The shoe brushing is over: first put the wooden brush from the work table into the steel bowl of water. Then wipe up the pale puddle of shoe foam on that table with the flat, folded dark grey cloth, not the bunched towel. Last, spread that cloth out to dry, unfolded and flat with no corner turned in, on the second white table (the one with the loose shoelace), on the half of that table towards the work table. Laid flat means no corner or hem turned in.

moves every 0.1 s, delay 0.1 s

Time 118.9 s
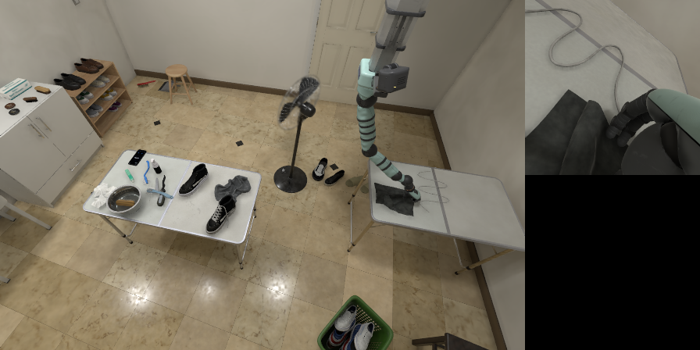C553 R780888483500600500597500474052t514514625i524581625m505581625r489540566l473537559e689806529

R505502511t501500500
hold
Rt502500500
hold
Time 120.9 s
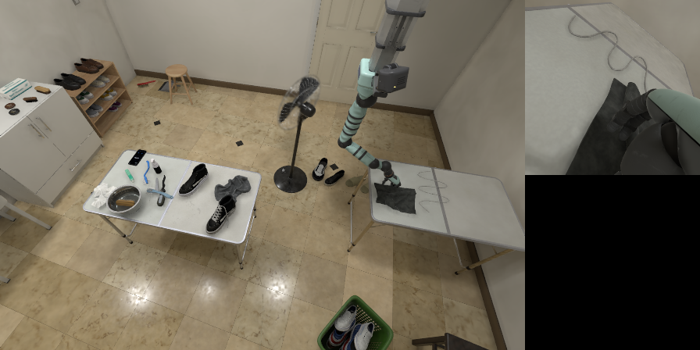C553 R748880508500600500598500478073t515503625i524591626m505591626r489540566l473537559e655814556

R499521500
R500512500
R500504500
hold
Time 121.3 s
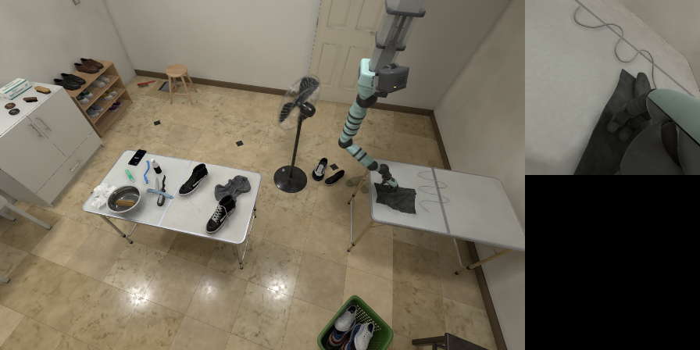C553 R747888509500600500598500478073t515502625i524591626m505590625r489540566l473537559e656814555

Rm500501500
R499502502
R501502509
R503502516500500500500t500501500
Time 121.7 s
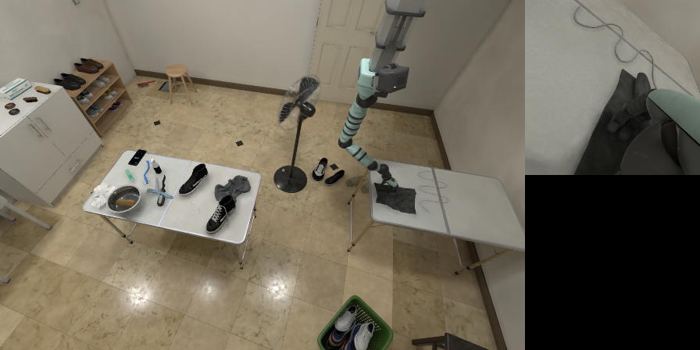C553 R747888509500600500598500478073t515502625i524591626m505591625r489540566l473537559e655814555

R503502521
R503502521t500501499
R504502521
R504502521
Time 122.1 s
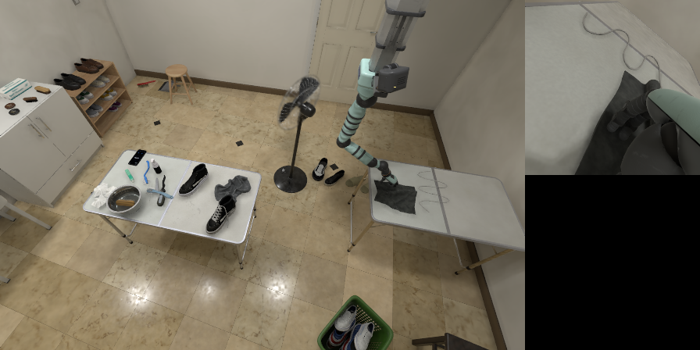C553 R749888517500600500598499478073t514503624i525591625m505591625r489540566l473537559e652813557

R503502521t501500500
R503502521
R503502520t501500501i500499500
R503502520
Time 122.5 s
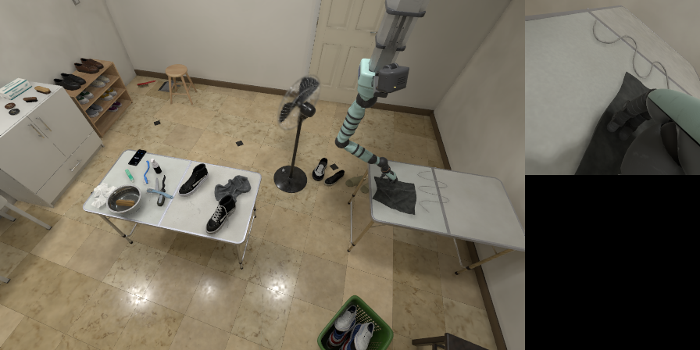C553 R751888525501600499598499478073t515503624i525591625m505591625r489540566l473537559e650813556

R503502521
R503502521
R503502521
R503502521t501501500
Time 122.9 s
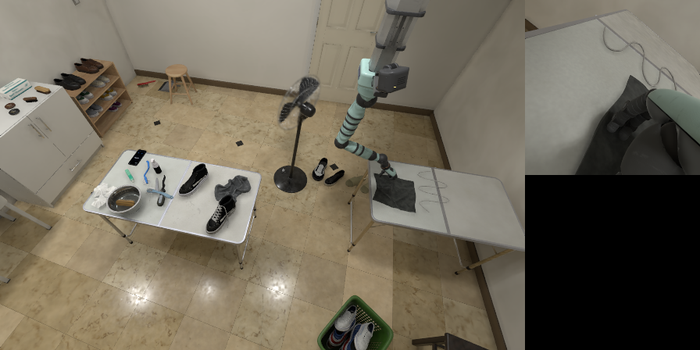C553 R753888534501600499598499478073t515503624i524590625m505591625r489540566l473537559e648813555

R503502521
R503502519t502501500
R502502512
R500502505
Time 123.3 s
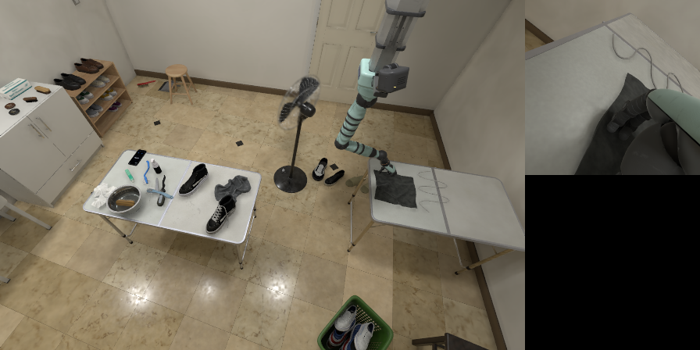C553 R755888541501600500598499478073t515503624i524590625m505591625r489540566l473537559e648813553

Ri500501500m500499501
hold
R499499501t500502500i500498500m500498500
R498486501t499505500i499494500m500495500
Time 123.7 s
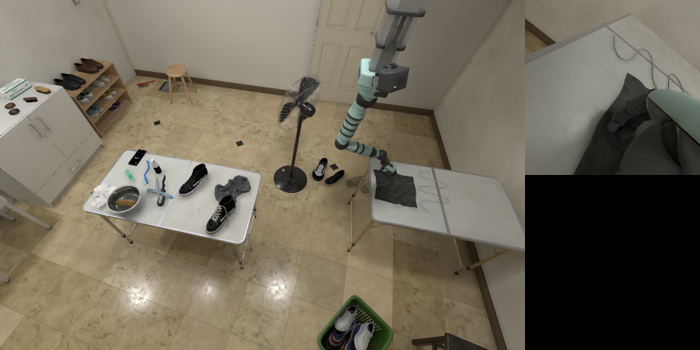C553 R755888542501600500598499478073t516503624i524591625m505591626r489540566l473537559e649813552

R498470500t499505500i499491500m500492500
R497464495500501500500t499505500i500495500m500495500
R495466489500502500500t500505500i500495500m500495500
R488471479500506499500t500504500
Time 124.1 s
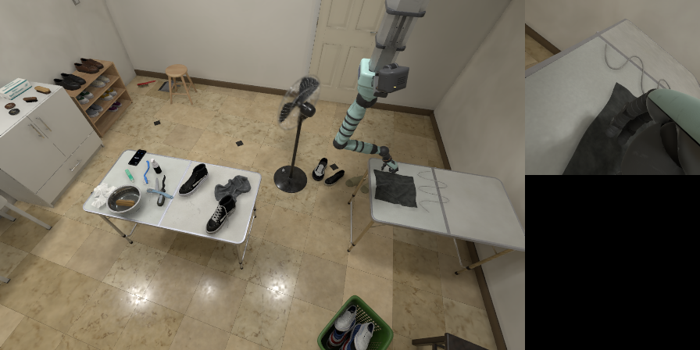C553 R754876540501600500597499477060t515509624i524583625m505584626r489540566l473537559e645813553

R482475469499509498500t500502500i500499500m500498500
R478478463499511498500t500509500i500496500m500495499r500500498l500500499
R477479460499511498500t500502500i500499500m500499500r500499500l500501500
R477480460498511498500t500505500i500497500m500497500r500500499
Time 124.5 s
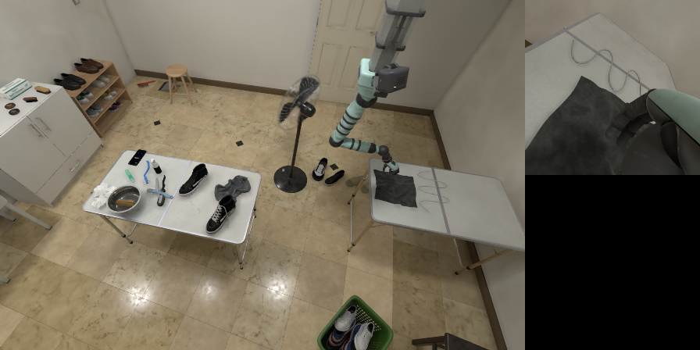C553 R746864526503600499593496464049t515515624i523579625m505579625r489540565l473537559e639811557

R477480460498511498500t500497500i500502500m500502500r500500501l500500501
R477480459499511498500
R476480459499511498500i500502500
R476479459498511498500
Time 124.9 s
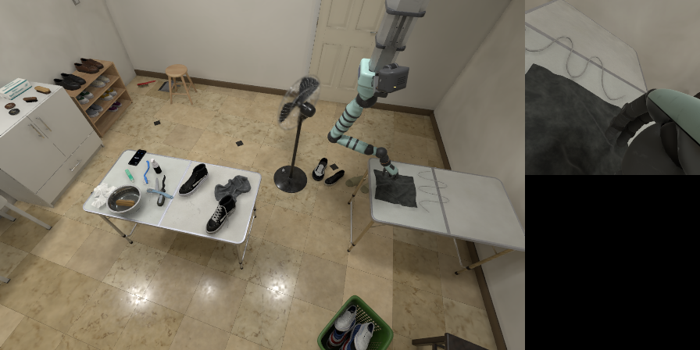C553 R735855508506600496586493449051t515514624i523580625m505580625r489540566l473538560e637810566

R478481462498510498500
R487488476499506499500
R496496492
hold
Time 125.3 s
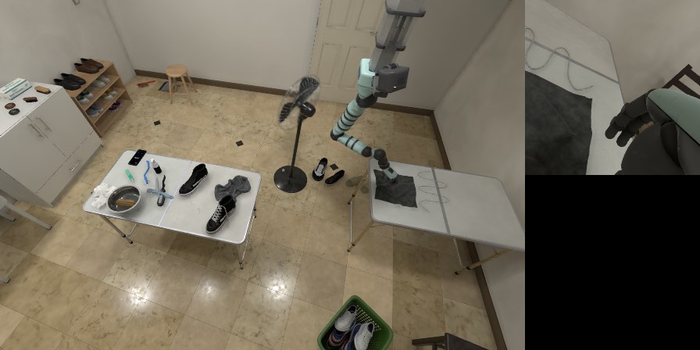C553 R728849496508599493579489439052t515513624i524580625m505581625r489540566l473538560e644810571

hold
R500520496501501501500t500502500i500498500m500499500
R500540492503501503500t500506500i500495500m500495500
R500547491503501504500
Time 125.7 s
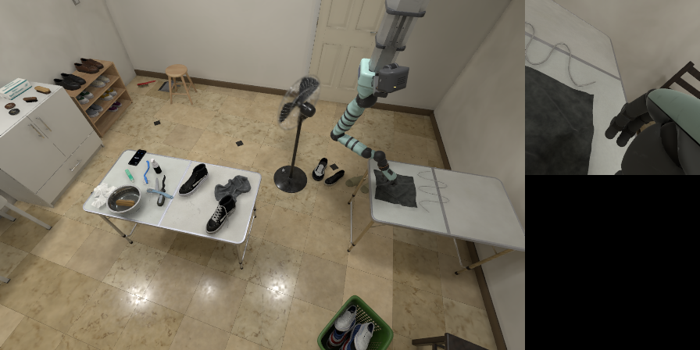C553 R728855495507600495578492439051t515514624i523579625m505580625r489540566l473538560e644810571

R500545491502501503500t500505500i500495500m500495500
R499545492502501503500t500501500i500499500m500499500
R500542492502501503500t500507499i500496499m500497499r500500499l500500499
R500534495t500501500i500499500m500498500r500500501l500500499
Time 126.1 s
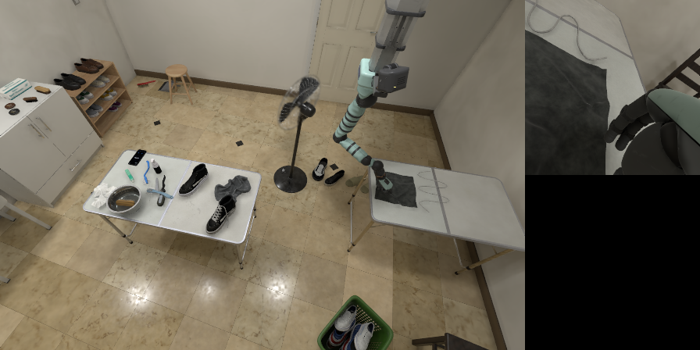C553 R728875491501600499578498437040t515520624i523574625m505575625r489540566l473538560e648812566

R500526499501500501500t500504500i500497500m500497500r500500499
R499522500t500498501i500500501m500500501r500500501l500500501
R501518499t500498500l500500501
R500511500i500501500
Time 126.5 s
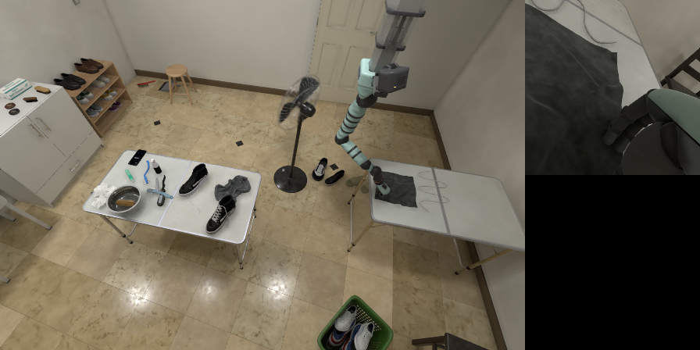C553 R728886490500600500578500437035t515523624i523572625m505573625r489540566l473538559e651813563

hold
hold
Ri500502500
hold
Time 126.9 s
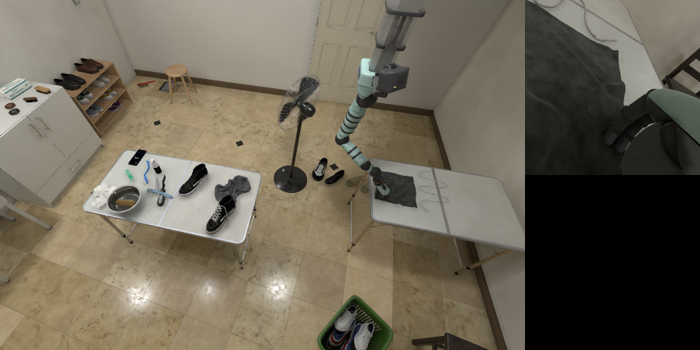C553 R728888490500600500578500437037t515521624i523572625m505572625r489540567l473538560e651813562

R496502497
R494502492i500502500
R493502489
R493502488
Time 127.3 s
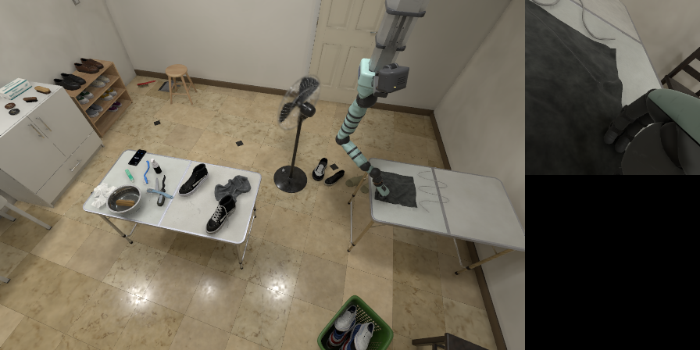C553 R727888487500600500578500437037t515521624i523573625m505573625r489540567l473538560e652813562

R493502489m500502500
R493502490
R495502494
Rm500501501
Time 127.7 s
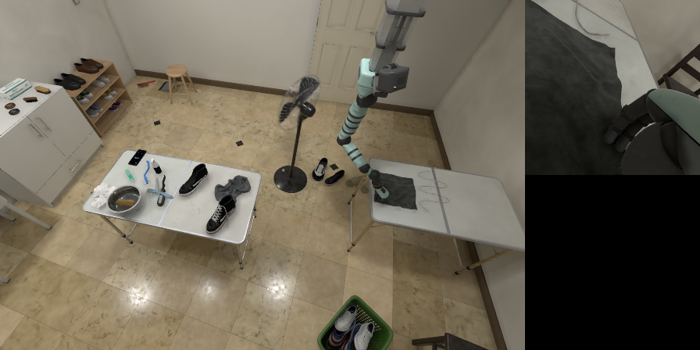C553 R724888483500600500578500437038t515521624i523574625m505574625r489540567l473538560e654813561

Rt499500500
Rt500505500i500498500m500498500r500500498l500500499
R498499500t500507499i500497500m500497499r500500497l500500497
R498485500i500497500r500500497
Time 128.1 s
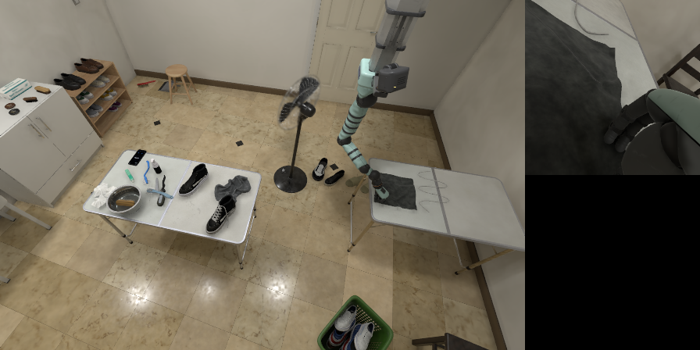C553 R724888483500600500578500437035t515523624i523573625m505573625r489540566l473538559e654813561

R499469500i500498500m500498500r500500497l500500497
R500461503499500500500t500494501i500502500m500502501r500500502l500500502
R500459508499500499500
R499458516498499497500
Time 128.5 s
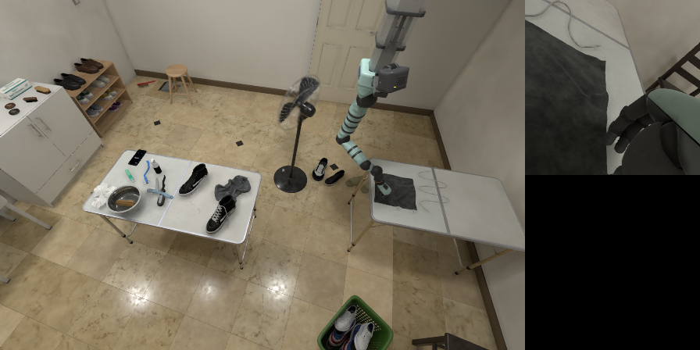C553 R724874484500600499578499437033t515524624i523572625m505572625r489540564l473537558e653813563

R498457521497499495500
R498457526496498495500
R498457528496498494500
R498457528496498494500
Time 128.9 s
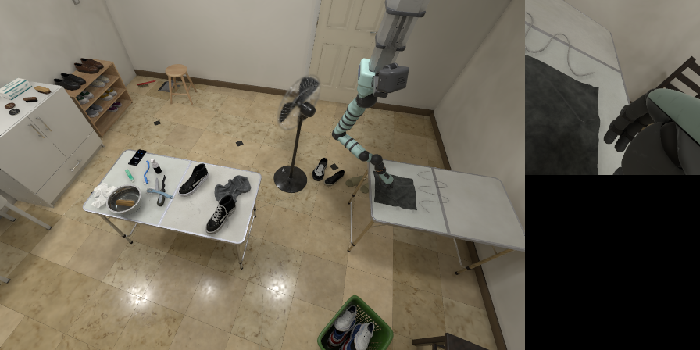C553 R723858492506600495579492439037t515521624i523573625m505573625r489540566l473538559e647811573

R498459527496498495500
R500475517498499497500
R500492505
R501499499500500499500
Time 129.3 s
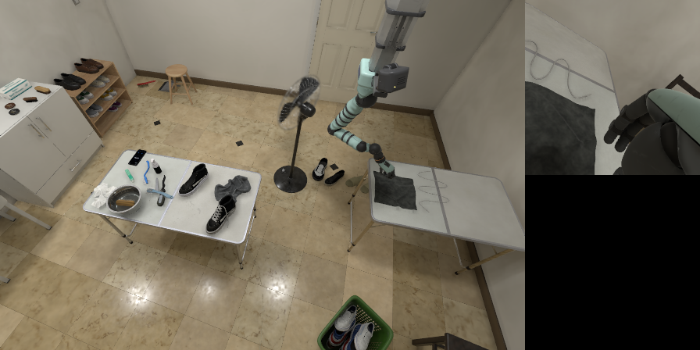C553 R723841502513599490579483441037t515521624i523573625m505573625r489540566l473538559e639807581

hold
hold
R502493499499500499500t500498500i500502500m500502500
R504485498498500498500t500495500i500505500m500505500
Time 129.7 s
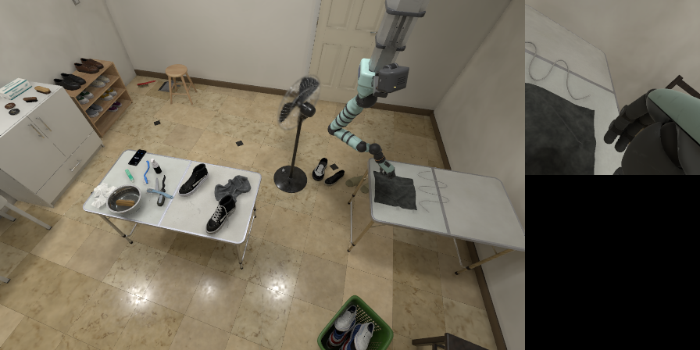C553 R723841502514598489579482441037t515521624i523573625m505573625r489540566l473538559e640807581

R505481497498500497500t500492500i501508500m500508500
R505481497498499497500t500490500i501510500m500510500
R505481497498499497500t500489500i501511500m500511500
R504483498498500497500t500489500i501511500m500511500
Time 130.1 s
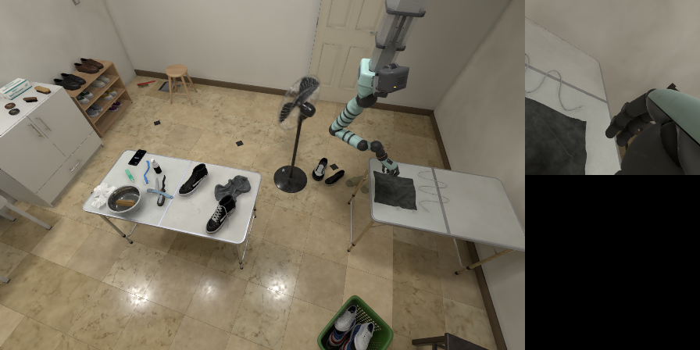C553 R725833501518597486579477443057t515511624i524583625m505583625r489540566l473538559e642807581

R503490499t500488500i501511500m500511500
Rt500488500i501510500m500511500
Rt500489500i501509501m500511500
Rt500490499i501509500m500511500
